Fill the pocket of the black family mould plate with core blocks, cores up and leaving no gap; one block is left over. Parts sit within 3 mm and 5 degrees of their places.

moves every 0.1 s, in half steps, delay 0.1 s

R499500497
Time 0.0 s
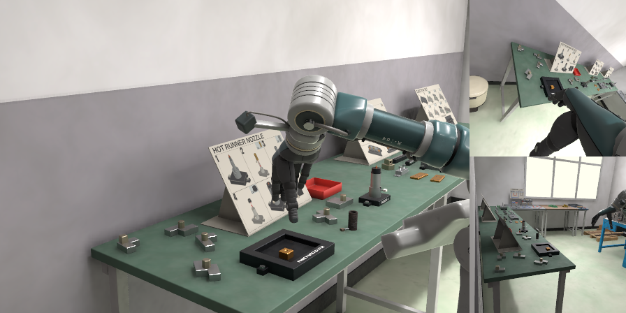C514 R523578469500600500485500599096t515488623i521606624m504606625r487607622l472604602e606557437

Rm500498500
Ri498500500m500481499r500489501l500498501
Ri496500500m500456485r500458494l502476507
Ri495500500m502444462r502436467l506446496
Rm502458456r503448447l507438468
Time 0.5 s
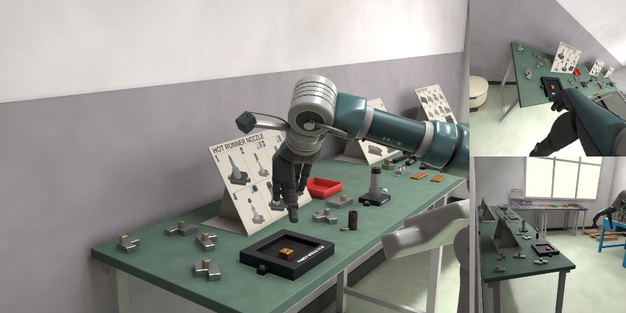C514 R524578469500600500485500599087t515488623i518605624m504574618r487579620l473590608e606557437

Ri498500500m502481468r502475456l504461454
Rl502488462
Rm500499493l500500484
Rm500500495r500501495l501500495
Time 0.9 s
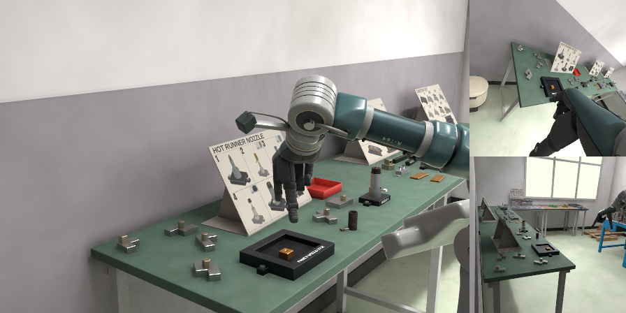C514 R524578469500600500485500599072t515488623i516605624m506543579r490539571l478539563e606557437

R499496497r500500498
R499488497r500500498e499490502
R499476497r500500498l500501499e499476502
R498464496r500500498e499462502
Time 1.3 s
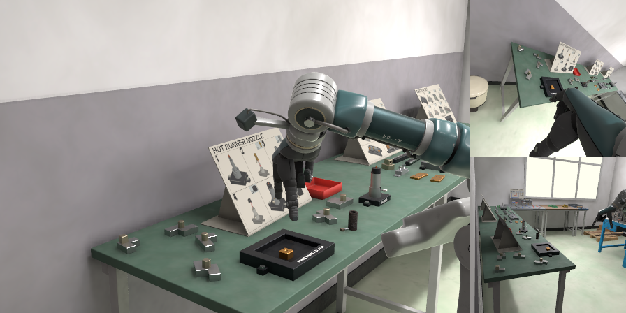C514 R524576469500600500485500599072t515488623i516605624m506544574r490539568l479538560e606556437

R499454497r500501499e498456499
R499446497r500501499e495454497
R498446499e496456500
R497452498e497456501
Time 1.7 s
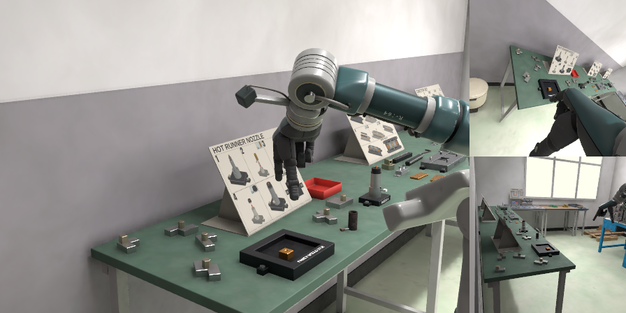C514 R524567469500600500485500599072t515488623i516605624m506544574r490540566l479539560e606548436

R499456497e499456502
R499456497e500458500
R499458497e502458501
R499458497e499458502
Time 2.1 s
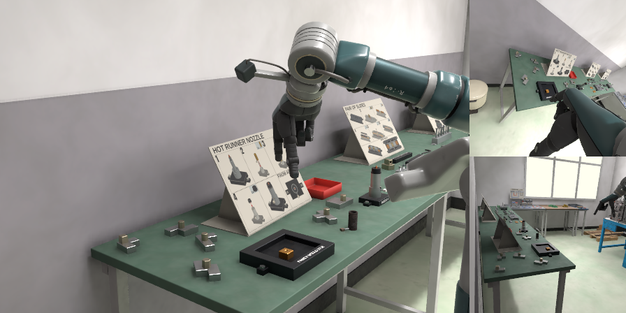C514 R523557469500600500485500599072t515488623i516605624m506544574r490540566l479539560e606539436

R499458497e501458503
R499456497e501458503
R499456497e499456502
R499454497e500456500
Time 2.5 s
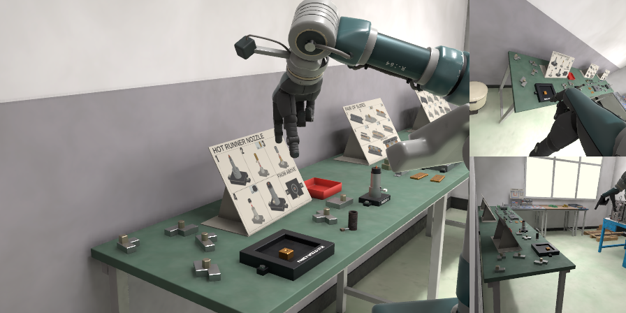C514 R523549469500600500485500599072t515488623i516605624m506544574r490540566l479539560e606530436

R499456497e500456500
R499456497e499456502
R499456497e499456502
R499456497e499456502
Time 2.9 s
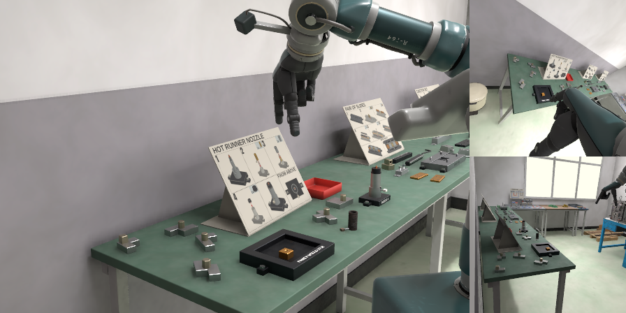C514 R524539469500600500485500599072t515488623i516605624m506544574r490540566l479539560e606521436

R499458497e499458502
R499464497e502460504
R498474496e504464505
hold
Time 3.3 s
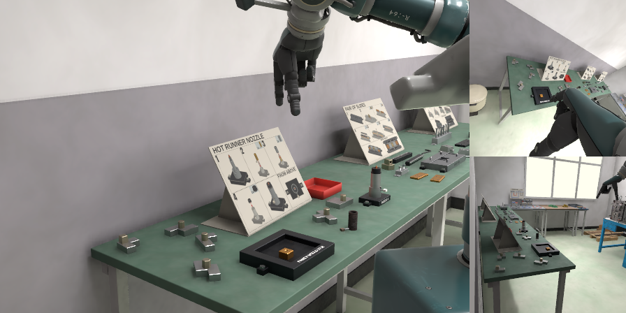C514 R524531469500600500485500599072t515488623i516605624m506544574r490540566l479539560e606512436

hold
R498500499
hold
hold
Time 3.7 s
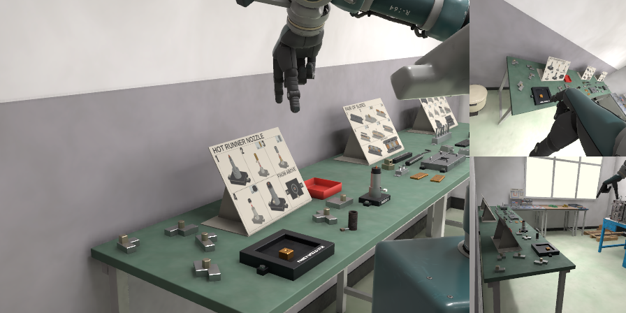C514 R523531469500600500485500599072t515488623i516605624m506544574r490540566l479539560e606509437

hold
B501498502
R499498497 B504495508
B508489517
B512484526
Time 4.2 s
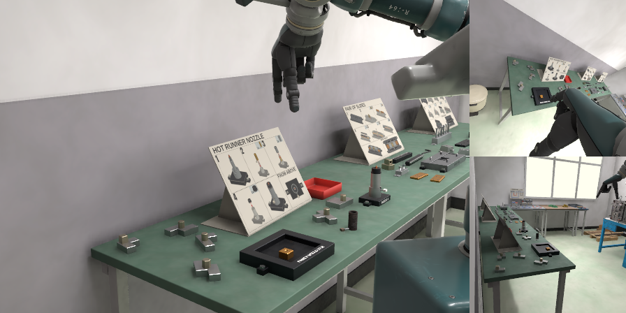C514 R523531469500600500485500599072t515488623i516605624m506544574r490540566l479539560e606509438

B515478534
B519474541
B523469548
B526465555
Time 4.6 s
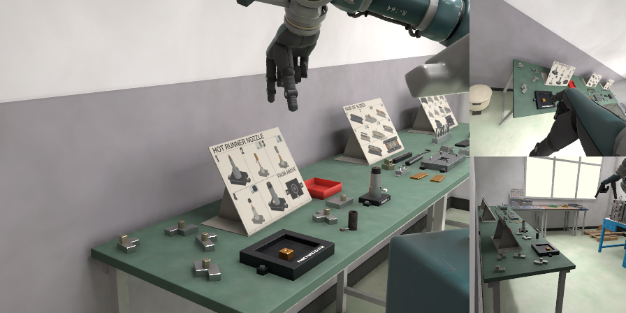C514 R521531472500600500474500597072t515488623i516605624m506544574r490540566l479539560e607509447

B529461561
B532458567
B535455572
B538453577
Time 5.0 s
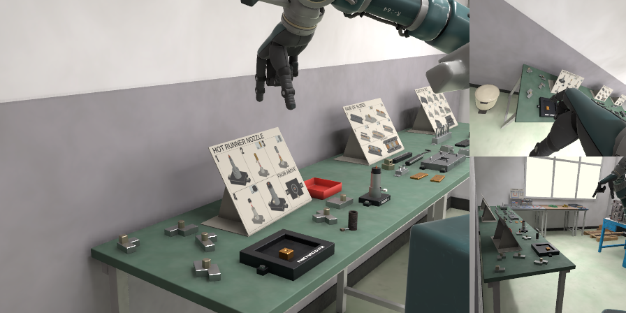C514 R518531475500600500457500591072t515488623i516605624m506544574r490540566l479539560e607509465

B540450581
B542449584
B542447587
B543446588
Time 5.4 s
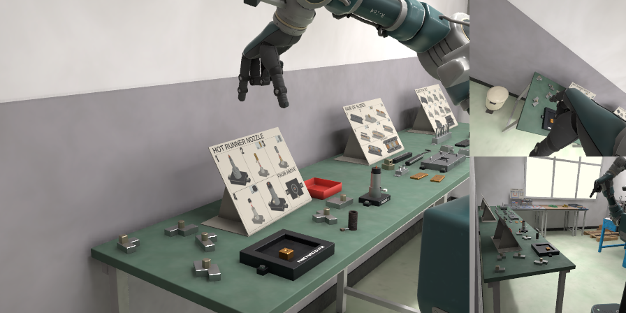C514 R512531479500600500438500578072t515488623i516605624m506544574r490540566l479539560e601509489

B543446589
B544446589
B544446588
B543447586
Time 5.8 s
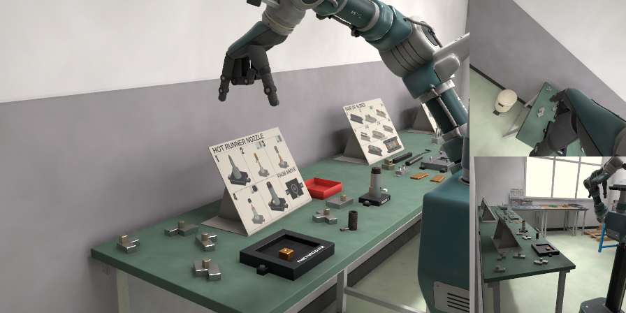C514 R506531481500600500420500560072t515488623i516605624m506544574r490540566l479539560e589509513

B541448584
B540450581
B538452578
B535455573
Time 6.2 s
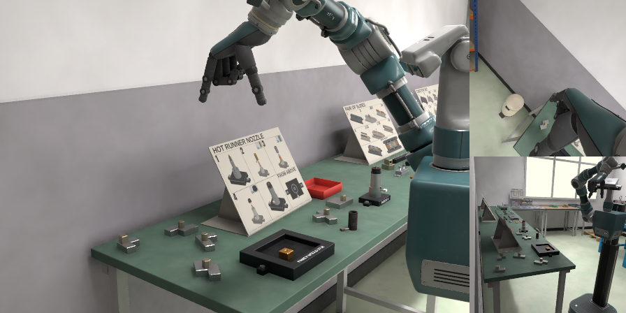C514 R499531481500600500408500539072t515488623i516605624m506544574r490540566l479539560e572509532

B532458568
B529462562
B527465556
B523469549
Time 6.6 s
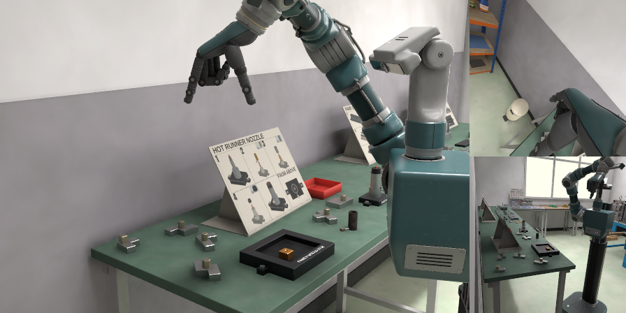C514 R494531480500600500402500521072t515488623i516605624m506544574r490540566l479539560e555509544

B519473541
B515479534
B512483526
B508488518
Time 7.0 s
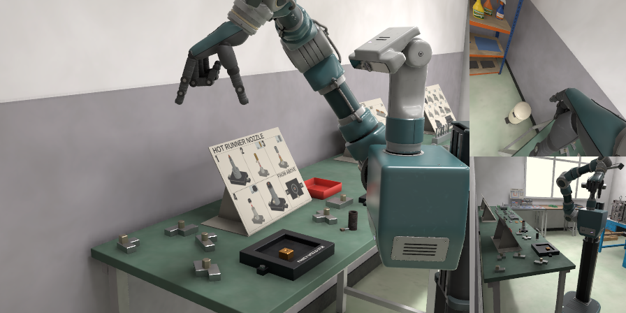C514 R491531479500600500401500510072t515488623i516605624m506544574r490540566l479539560e544509550

B504494510
hold
hold
hold
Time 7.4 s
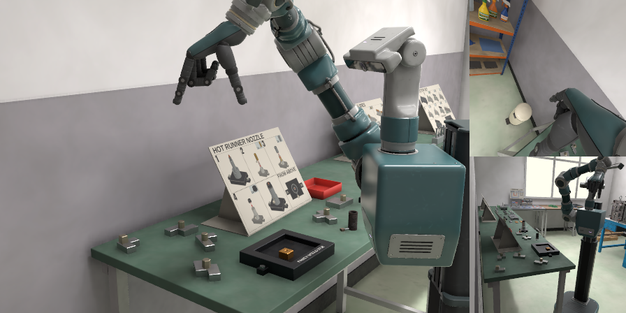C514 R490531478500600500400500508072t515488623i516605624m506544574r490540566l479539560e540509552

hold
hold
R499504513500502500500t500505501i499495501
R497510531500504500500t500511501i499489501
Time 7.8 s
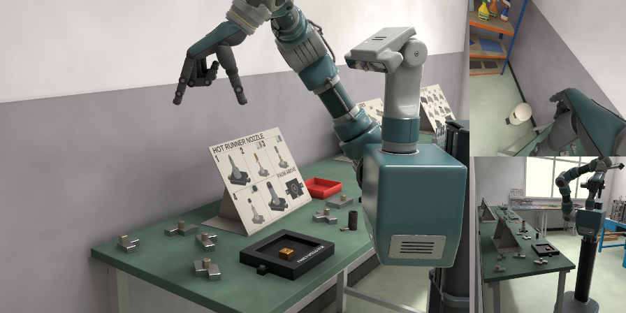C514 R490531478500600500400500508072t515488623i516605624m506544574r490540566l479539560e540509552

R492516559500508500500t500511501i500488501
R486520580500512500500t500513500i500487500
R481526599500514500500t500512500i500487500
R481530606500516500500t500513500i500487500
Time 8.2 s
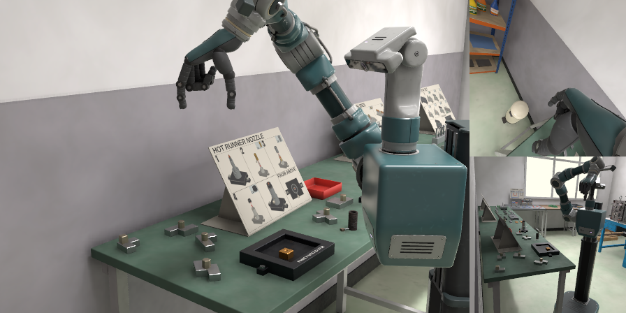C514 R487534491500600500401500514049t515502624i515590625m506544574r490540566l479539560e540510561

R481530611500516500500t500513500i500487500e510520586
R482530609502516501500t500512500i500488500e515520582
R480530608502516501500t500510500i500495500e514524579
R480530608500516500500t500503500i500496500e514530577
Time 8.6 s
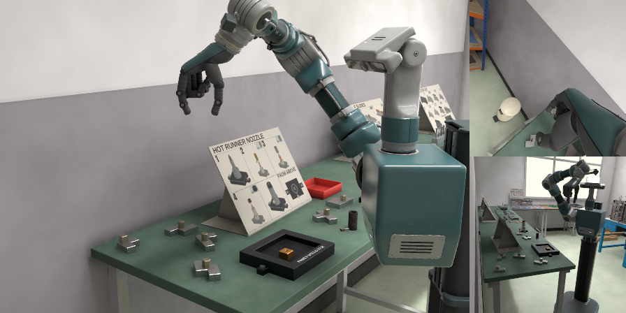C514 R483540512500600499403500524029t515516624i515575625m506543574r490540566l479539560e541514579

R479530609501516498500t500506499i501490499m500500499r500500499l500500499e516534573
R480530608501516498500t500499500i500498500m500500501r501500500l501500500e519536568
R480530608502516501500t500505499i500496499m500500501r501500500e518536565
R480530608502516501500t500500501i500503500m500500501r500500501l500500501e520538562
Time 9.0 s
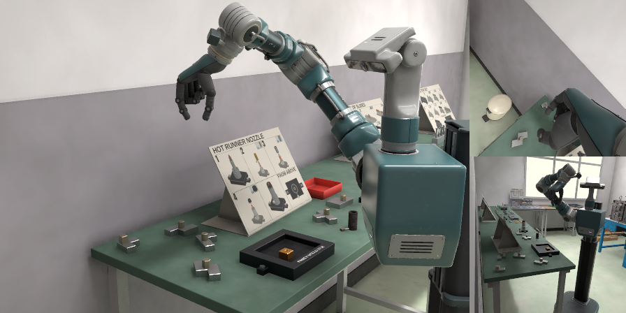C514 R479546535501600499406501534018t515522624i516568625m506543574r490540566l479539559e545521595

R480532608502516501500t500501500i500502500e523538559
R480532608500516500500
R480530608500516500500
R479530609500516500500
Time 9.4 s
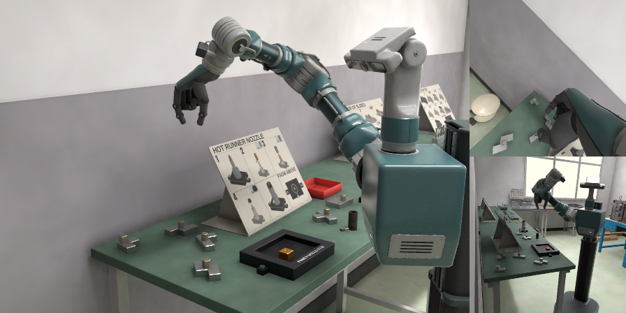C514 R474553557500600499411500545019t515523624i516571625m506543575r490540566l478539560e549529607

R479530609502516501500
R480530608502516501500e520534536
R480528608502518501500e521530531
R480528608502518501500e516530527
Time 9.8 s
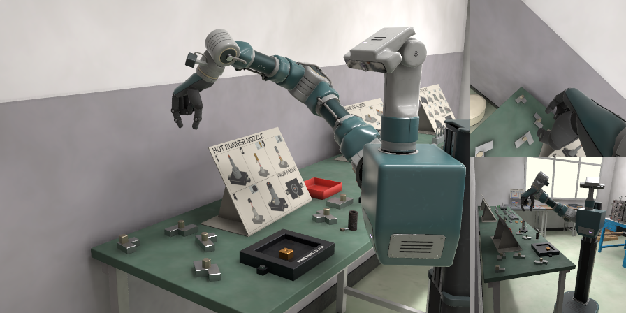C514 R469560583500600499417501556019t515523624i516571625m506543575r490540566l478539560e553537616

R480530608500516500500
R480530605500516500500
R483526595502514501500
R486522580502512501500
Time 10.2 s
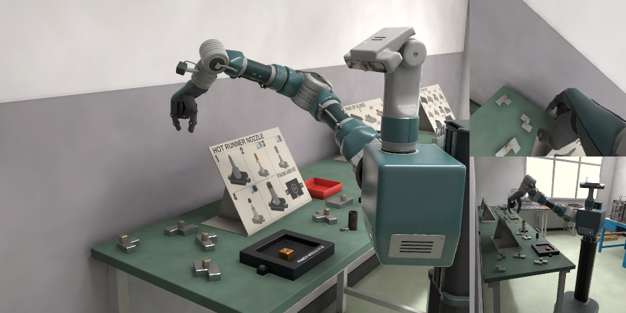C514 R464566606500600499424501565019t515523624i516571625m506543575r490540566l478539560e556543621

R491516560502510501500
R493512542
R495506523502504501500
R500502512
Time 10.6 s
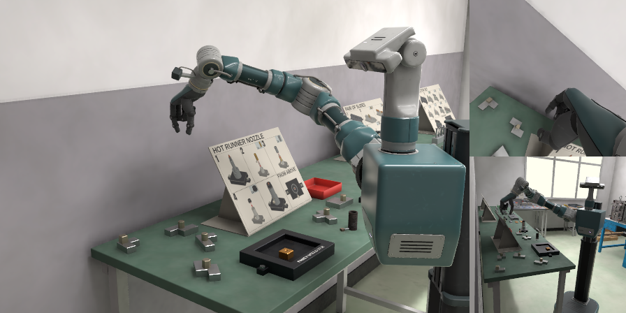C514 R462570618500600499428500569019t515523624i516571625m506543575r490540566l478539560e557547623

R501498503
R503498499500500500500
R502498497
hold
hold
